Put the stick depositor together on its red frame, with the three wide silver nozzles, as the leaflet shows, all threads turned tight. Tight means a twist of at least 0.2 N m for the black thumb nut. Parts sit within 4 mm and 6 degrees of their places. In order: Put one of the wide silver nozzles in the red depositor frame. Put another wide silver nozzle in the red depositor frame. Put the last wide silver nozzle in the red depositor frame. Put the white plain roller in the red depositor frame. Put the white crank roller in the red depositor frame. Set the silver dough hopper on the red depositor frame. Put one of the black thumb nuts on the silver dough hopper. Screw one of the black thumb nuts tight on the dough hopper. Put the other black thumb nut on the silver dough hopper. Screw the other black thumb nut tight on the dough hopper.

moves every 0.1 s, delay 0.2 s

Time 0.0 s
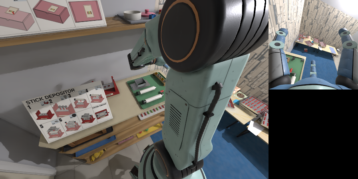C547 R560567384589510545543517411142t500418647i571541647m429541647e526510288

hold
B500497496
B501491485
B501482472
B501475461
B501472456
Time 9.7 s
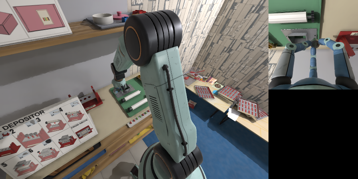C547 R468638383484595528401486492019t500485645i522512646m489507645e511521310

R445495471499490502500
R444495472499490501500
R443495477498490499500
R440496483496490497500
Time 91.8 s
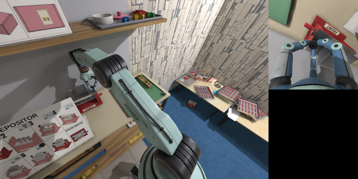C547 R420633386500600501418501443027t500478646i518511646m482511646e480555325

Rt500499500i502501500m498501500
R500498500t500498501
R500492500
R500489500i501500500m499500500
R500489500
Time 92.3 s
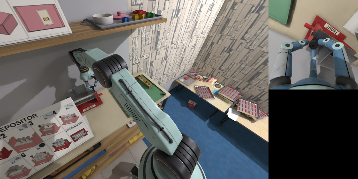C547 R420633386501600500418501443032t500476646i521512646m479512646e480554325

R500492501499500500500
hold
hold
hold
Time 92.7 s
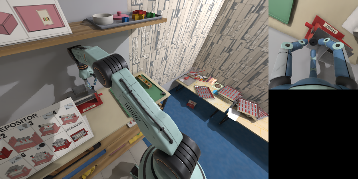C547 R420628386500600500418500443033t500475647i521512646m479512647e480554325

R500500500500491501500t500505500i496498500m504498500
R500500500500482501500
R500500500500479501500t500506500i496498500m504498500
R500500500500478501500t500505500i496498500m504498500
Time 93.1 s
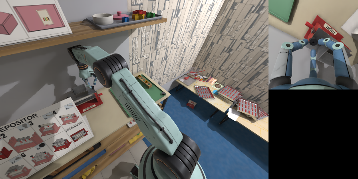C547 R420628386500600500423500436030t500477647i520512647m480512647e481554325

R500500500500478501500t500505500i496498500m504498500
R500500500500479500500t500505500i496497500m504497500
R500500500499479500500t500505500i496497500m504497500
R500501500499479501500t500505500i496497500m504497500
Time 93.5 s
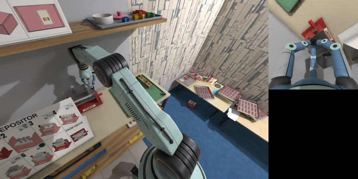C547 R419629386499600500445499417020t500483647i516510647m484510647e481553325

R501501500500478501500t500504500i496498500m505498500
R501500500500478501500i495498500m505498500
R500500500500479501500t500505498i494497497m506497497
R500501500500479501500t500501500i498499500m502499500
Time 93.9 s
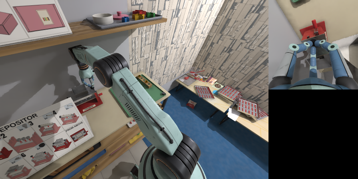C547 R420629386499600499479499402008t500489647i511506647m489506647e481553325

R500501500500479501500
R500500500500479501500
R500500500500479501500
R500500500500478501500
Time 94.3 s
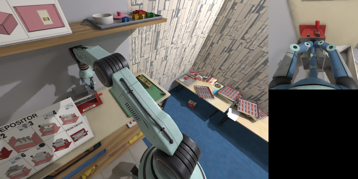C547 R420629386498600499511499401003t500491647i508505647m492505647e481553325

R501501500500478501500
R501502500500481501500
R500507500500488501500
R500512500500500500500
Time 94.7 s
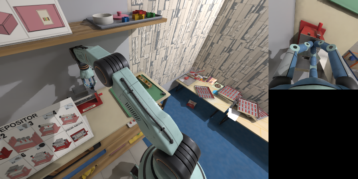C547 R420629386498600499539500408003t500491647i509505647m492505647e481553326

R500510500500524499500
R500508499499546499500t500499500
R500508500498557498500
R500508500498559498500m500499500
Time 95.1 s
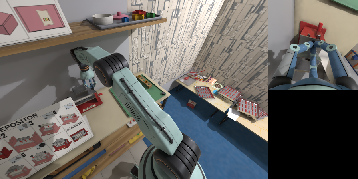C547 R419631386497600499526500404002t500491646i508505646m492505647e481553326

R500508500498559498500t500499501
R500508500498560498500
R500508500498559498500t500498501
R500508500498559498500m499498500
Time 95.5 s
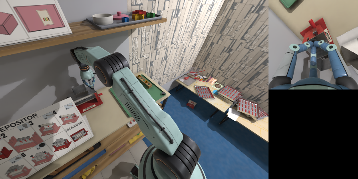C547 R419631386497600499453498412002t500491646i509504646m492505646e481553326

R500508500498560498500
R500508500498559498500i499501501
R500508500498558498500t500497502m498498501
R501508500498559498500
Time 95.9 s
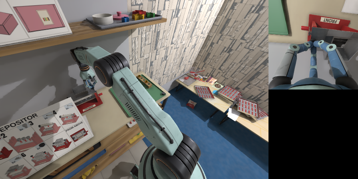C547 R419631386497600499400497491002t500491646i509504646m493506646e481553326

R501508501498559498500m498498501
R501508501498559497500
R501508500498560497500m498497501
R501509500498559498500
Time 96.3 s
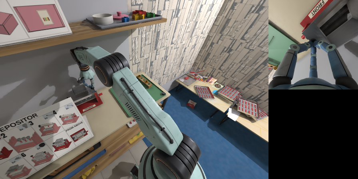C547 R419631386497600499429498571002t500491646i508504647m493505646e481553326

R501509500498559498500
R501509500498559498500i499502500m497498501
R501509499498559497500t500497501i499503500
R501509499498559497500m497499501
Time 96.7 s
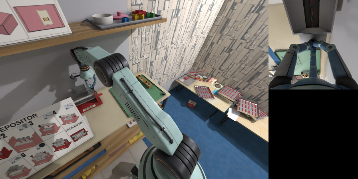C547 R419631387497600499498501600002t500491647i508503647m493504646e481553326

R501509499498559498500
R500508499499555498500i499504501
R500508499499535498500
Rm496500502
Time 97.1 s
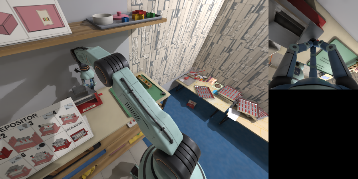C547 R419631387497600499582503557002t500490647i508503646m493504646e481553326

Rt500498502i500505502
hold
R500507499m496500502
R500502499
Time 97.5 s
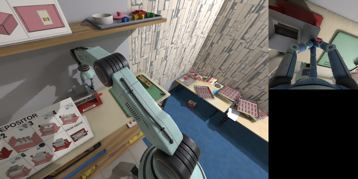C547 R419631386497600499592503540002t500491647i508504646m492504646e481553326

R500496499499497499500i500505501
R500495500500477500500
R500497500501455502500t500501499i501499500m501501500
R500500500501444502500i501497500m502501499
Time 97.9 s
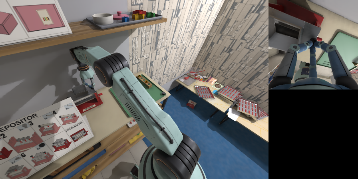C547 R420630386498600499589503546006t500489648i507508647m489504648e481553326

R500500500501442501500i501497499
R500500500501442501500t500501499i500498499m502500499
R500500500500442502500
R500501500500443502500
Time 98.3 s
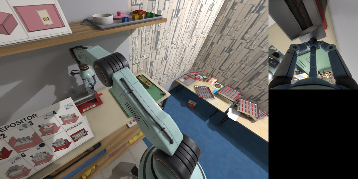C547 R420630386498600499526502597004t500490647i508506647m491505647e481553325

R500501500501443502500
R500500500501442502500
R500500500501442501500
R501501500501442501500
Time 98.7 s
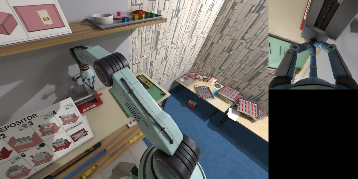C547 R420630386497600499443499582003t500491646i508505646m492505647e482553325

R500500500501442502500
R500500500501443502500
R500500500501442501500
R500500500501442501500
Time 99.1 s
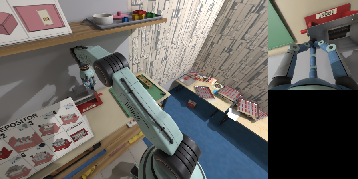C547 R420630386497600499400497508003t500491646i508505646m492505647e482553326

R500500500501442502500
R500500500501443502500
R500500500501442502500
R500501499501442502500
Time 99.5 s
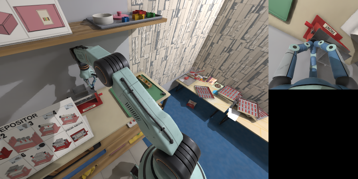C547 R420630386497600499430497429003t500491646i508505646m492505647e482553326

R500501500501443501500
R500500500501442501500
R500501500501446502500
R500506500501466501500
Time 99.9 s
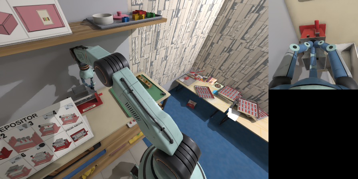C547 R420630386498600499510499400003t500491646i508505646m492505647e481553326

R500511500500493500500
R500509500500523500500
R500508500499546499500
R500508500498557498500t500499501
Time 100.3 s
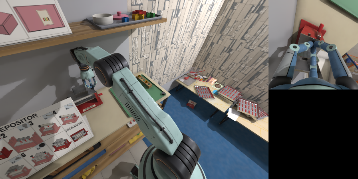C547 R419631386497600499543500410002t500491646i508505646m492505647e481553326

R500508500498559498500i500500501
R500508500498559498500m499499500
R500508500498559498500
R500508500498558498500
